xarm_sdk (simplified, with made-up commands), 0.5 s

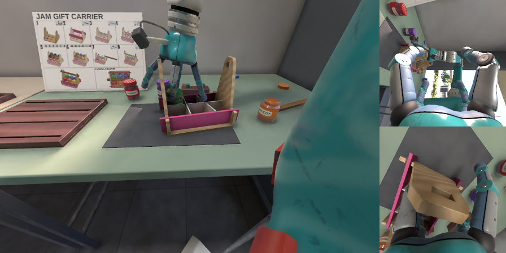R 373 -277 56, 16 13 -98, 61 -79 0, 36, tips 0 -24 123, 76 0 121, 0 26 122, -81 0 120. L 389 -19 215, 18 -98 -1, 70 12 70, 91, tips 0 53 123, 52 0 123, 0 -52 123, -53 0 123. Base. Head -49 38. Camera 134 -65 184, 52 -60 -61, -75 -66 0
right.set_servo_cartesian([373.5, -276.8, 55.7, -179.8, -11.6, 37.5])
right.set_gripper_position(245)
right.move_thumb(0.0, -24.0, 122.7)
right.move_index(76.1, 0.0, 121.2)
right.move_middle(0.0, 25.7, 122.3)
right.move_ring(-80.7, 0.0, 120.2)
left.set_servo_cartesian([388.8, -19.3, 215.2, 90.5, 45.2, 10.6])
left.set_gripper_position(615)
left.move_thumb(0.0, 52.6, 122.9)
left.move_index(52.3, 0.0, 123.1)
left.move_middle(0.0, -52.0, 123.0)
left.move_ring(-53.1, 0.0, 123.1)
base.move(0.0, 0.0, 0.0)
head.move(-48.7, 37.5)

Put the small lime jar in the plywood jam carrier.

right.set_servo_cartesian([373.4, -276.9, 55.6, -179.8, -11.6, 37.5])
right.set_gripper_position(295)
right.move_thumb(0.0, -27.9, 122.9)
right.move_index(77.0, 0.0, 121.1)
right.move_middle(0.0, 28.8, 122.7)
right.move_ring(-80.9, 0.0, 120.1)
left.set_servo_cartesian([388.9, -19.3, 215.2, 90.5, 45.2, 10.6])
left.move_thumb(0.0, 53.5, 123.0)
left.move_index(52.0, 0.0, 122.9)
left.move_middle(0.0, -52.4, 122.9)
left.move_ring(-53.2, 0.0, 123.1)
